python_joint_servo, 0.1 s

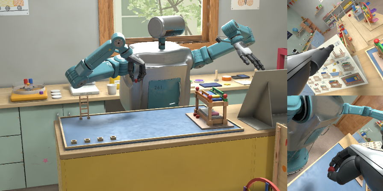R joints 84 69 -28 128 130 -96 -21, 331 -241 194, -2 -4 -100, -2 100 -4, 11, tips 15 33 123, 24 60 125, 6 57 125. L joints 139 44 -97 100 83 -89 68, 579 224 240, 0 0 -100, -97 -23 0, 30, tips 55 -104 75, 27 -143 97, 4 -153 102. Torso joints 176. Base. Camera 2159 -973 591, -89 38 -24, 39 92 -1
right.servo_j([1.474, 1.200, -0.487, 2.238, 2.269, -1.676, -0.365])
right.gripper.move(0.011)
right.move_thumb(0.015, 0.033, 0.123)
right.move_index(0.024, 0.060, 0.125)
right.move_middle(0.006, 0.057, 0.125)
left.servo_j([2.428, 0.762, -1.694, 1.748, 1.444, -1.552, 1.182])
left.gripper.move(0.030)
left.move_thumb(0.055, -0.104, 0.075)
left.move_index(0.027, -0.143, 0.097)
left.move_middle(0.004, -0.153, 0.102)
torso.move(0.176)
base.move(0.000, 0.000, 0.000)

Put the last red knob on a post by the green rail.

right.servo_j([1.584, 0.970, -0.606, 2.222, 2.133, -1.659, -0.187])
right.gripper.move(0.000)
right.move_thumb(0.016, 0.042, 0.121)
right.move_index(0.023, 0.055, 0.123)
right.move_middle(0.007, 0.054, 0.124)
left.servo_j([2.428, 0.763, -1.693, 1.748, 1.444, -1.551, 1.182])
left.gripper.move(0.029)
left.move_index(0.027, -0.143, 0.098)
left.move_middle(0.005, -0.153, 0.101)
